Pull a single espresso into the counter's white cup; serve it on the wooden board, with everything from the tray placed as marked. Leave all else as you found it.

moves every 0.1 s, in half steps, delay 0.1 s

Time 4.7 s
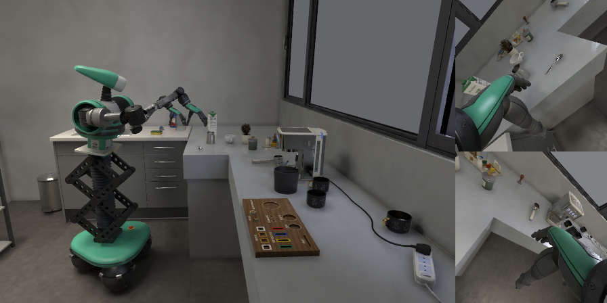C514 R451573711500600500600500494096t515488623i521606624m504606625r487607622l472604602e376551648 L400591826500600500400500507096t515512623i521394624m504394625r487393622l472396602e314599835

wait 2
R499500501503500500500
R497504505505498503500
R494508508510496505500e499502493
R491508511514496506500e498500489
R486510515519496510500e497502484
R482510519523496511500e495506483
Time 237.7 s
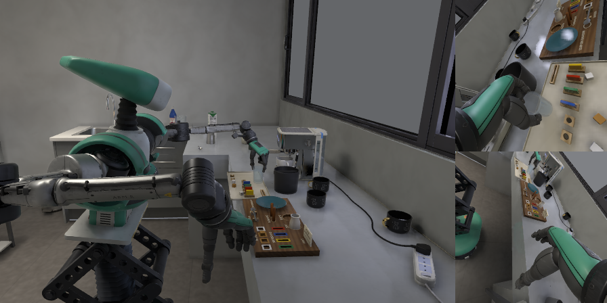C514 R499585378500600500544500590096t515488623i521606624m504606625r487607622l472604602e409541354 L540605598500600500425501566030t515485624i515423625m506456567r490460560l479460554e443564602

L522476405m500500497r500499497l500499498
L526488391
L526492385e528500489
L526494383t500485498m500499498r499499499l500499499e535500485
L526494385e539500481
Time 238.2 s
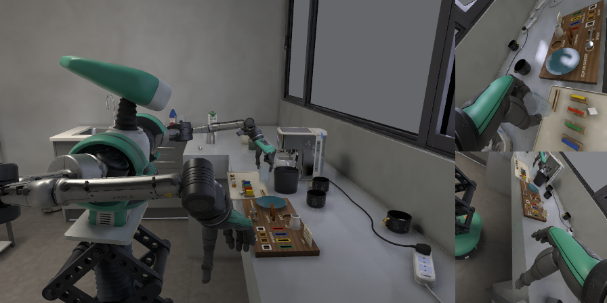C514 R499585378500600500544500590096t515488623i521606624m504606625r487607622l472604602e409541353 L545601576500600500425500566030t515485624i515423625m506456564r491459557l479459552e447564600

L526496385
L526494385
L525496384
L526494385
L526494385e556496458
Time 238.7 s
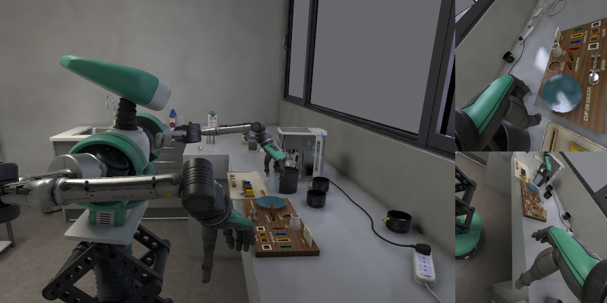C514 R499585378500600500544500590096t515488623i521606624m504606625r487607622l472604602e409541353 L552600546500600500425500566031t515485624i515423625m506455563r490458556l478458551e459565594

L526494385
L525494389
L524498392
L521510406
L516524424
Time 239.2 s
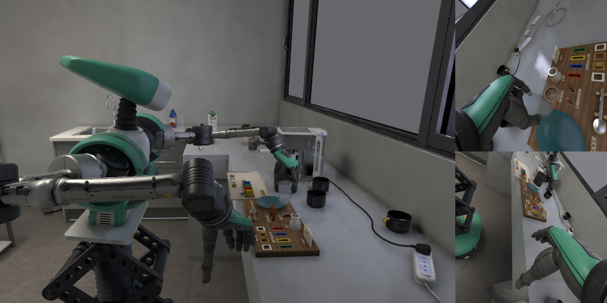C514 R499585378500600500544500590096t515488623i521606624m504606625r487607622l472604602e409541353 L559599517500600500425500566031t515485624i515423625m506455563r490458556l478458551e474565580

L510536457e517506477
L502538485e505510493
L499524501e497508503
hold
hold
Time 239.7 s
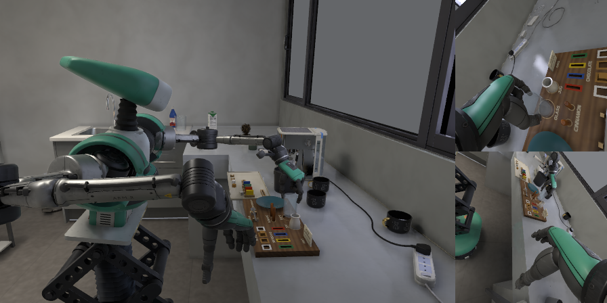C514 R499585378500600500544500590096t515488623i521606624m504606625r487607622l472604602e409541354 L561607506500600500425500566031t515485624i515423625m506455563r490458556l478458551e478567574

L500500500
hold
L500504500499500501500
L500506500
L500508500497500500500
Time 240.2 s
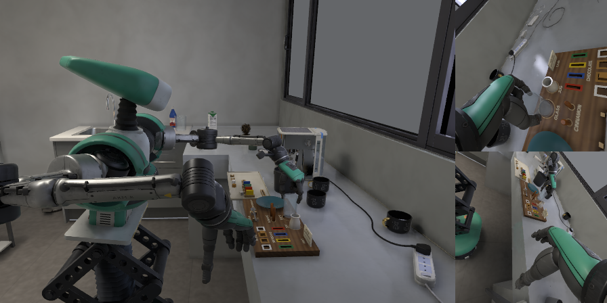C514 R499585378500600500544500590096t515488623i521606624m504606625r487607622l472604602e409541353 L561607506499600499425500566031t515485624i515423625m506455563r490458556l478458551e478567574

L500506500497500500500
L499506501
L500506500
L500506500
L500508500
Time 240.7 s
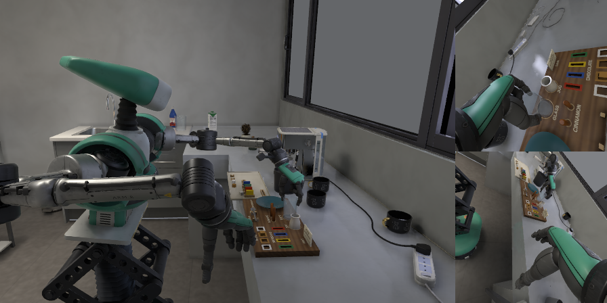C514 R499585378500600500544500590096t515488623i521606624m504606625r487607622l472604602e409541353 L561609506499600498425501566031t515485624i515423625m506455563r490458556l478458551e477569575

L500508500
L497508500
L499504499
hold
hold
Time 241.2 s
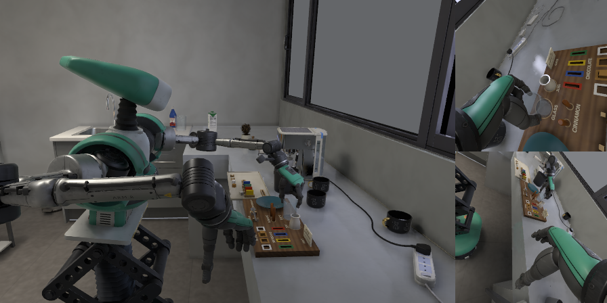C514 R499585378500600500544500590096t515488623i521606624m504606625r487607622l472604602e409541354 L561611506499600498425501566031t515485624i515423625m506455563r490458556l478458551e477569574

hold
L499502501t500492499i501508499
Lt499500500i500501500
Lt500501500i500499500
Lt500502500i500499500
Lt500502500i500498500
Lt500503500i500498500
Lt500508500i500491500m500501504r500500503l500502502
L500498500t501507500m500501506r500501504l500501503
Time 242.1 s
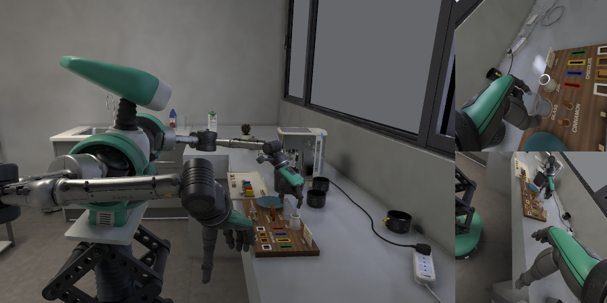C514 R499585378500600500544500590096t515488623i521606624m504606625r487607622l472604602e409541353 L561611506499600498425501566035t514488624i514420625m506455563r490458556l478458551e477569575

Lm500500506r500503505l501502506
Lm500500506r500501506
L500494500m500500506l500500503
L500484500i501500500r500499503l500500502
L500476500r500500502
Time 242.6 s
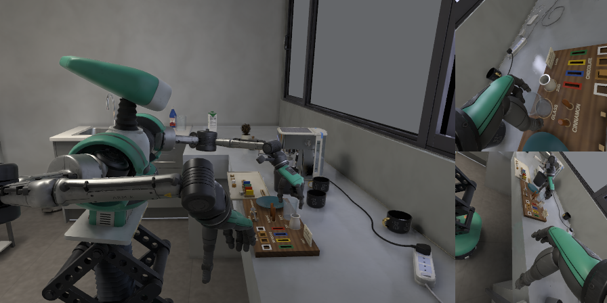C514 R499585378500600500544500590096t515488623i521606624m504606625r487607622l472604602e409541354 L561611506499600498425501566046t515495624i514412625m506456573r490460564l478460558e477569575

L500474500
L500480500l500500501
hold
hold
hold
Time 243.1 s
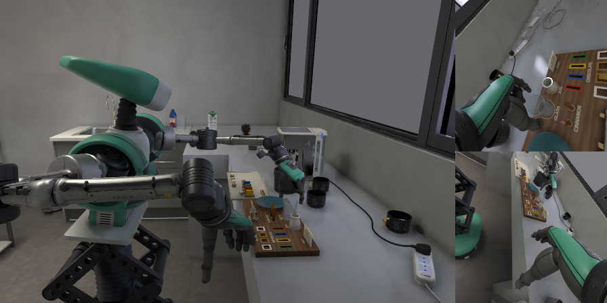C514 R499585378500600500544500590096t515488623i521606624m504606625r487607622l472604602e409541353 L561606506499600498425501566046t515495624i515412626m506456574r490460566l478460559e478568575

L495482507500502500500t500494500i500505500l501501500
L490466519500506500500t500489500i500511500
L478468547500514500500t500488500i500512500
L463486576497520500500t500489500i500512500
L455502594497524500500t500491500i500512500
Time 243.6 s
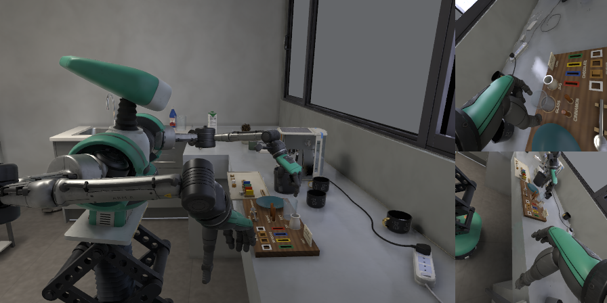C514 R499585378500600500544500590096t515488623i521606624m504606625r487607622l472604602e409541353 L557601515500600498431501572027t515483624i515425626m506456574r490460566l479461559e473567581

L453514601499526499500t500492500i500512500e440506559
L453520601499528499500t500491500i500506500e442502552
L453520601497528500500t500497500
L453518601497528500500t500497499i500506498
L452520602497528500500t500499500i500503500
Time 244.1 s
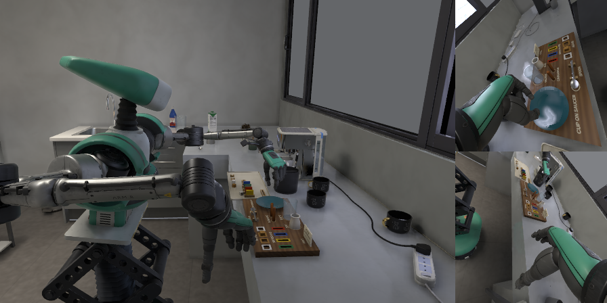C514 R499585378500600500544500590096t515488623i521606624m504606625r487607622l472604602e409541354 L545605541501600496450504587013t515473624i515436625m506456574r490460566l479461559e458569594

L452520602497528500500t500496500
L453520601499528499500
L455520599499526499500i500503499
L453520598499526499500i499500500
L454520595499526501500i500499500e475492511
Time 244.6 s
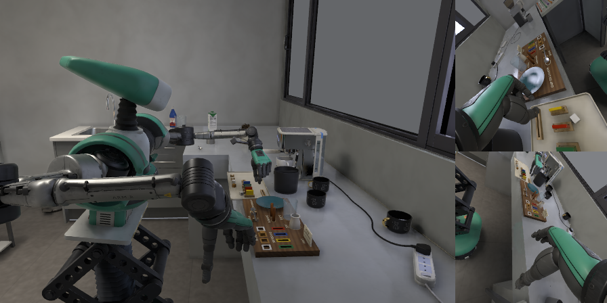C514 R499585378500600500544500590096t515488623i521606624m504606625r487607622l472604602e409541354 L533610566502600493473507596007t515470624i515439625m506456574r490460566l479461559e447569600

L458520588499524501500
L468522569500520500500
L478526547500514500500
L489516523
L497506508500502500500
